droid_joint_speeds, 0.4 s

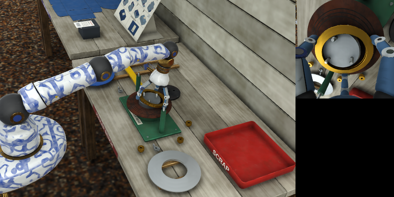R joints -7 72 7 25 -3 95 18, 653 110 101, -22 3 -98, 97 -13 -22, 126, tips 0 -72 147, 61 34 147, -62 36 147. Torso joints 496. Base. Camera 73 -1022 1063, 35 71 -61, 92 -40 6

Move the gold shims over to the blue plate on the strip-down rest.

[0.01, -0.36, -0.01, 0.60, -0.01, -0.38, 0.03, 0.22, 0.000, 0.000, 0.000, 0.000, 0.000, 0.000, 0.000, 0.000, 0.000, 0.000, 0.000, 0.000, 0.000]
